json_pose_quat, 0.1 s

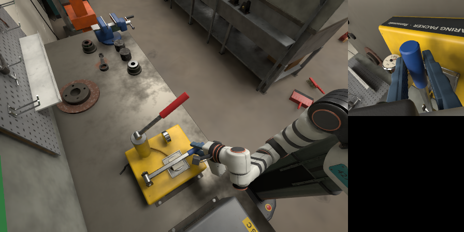R 360 -346 128, 22 -66 -72, -2 73 -68, 26. Camera 559 -208 773, -27 -41 -87, -86 52 3
{"arm": {"position": [0.360, -0.346, 0.128], "rotation": [0.100, -0.049, 0.925, -0.364], "gripper": 0.026}}

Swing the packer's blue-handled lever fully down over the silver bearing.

{"arm": {"position": [0.359, -0.346, 0.121], "rotation": [0.104, -0.040, 0.927, -0.359]}}
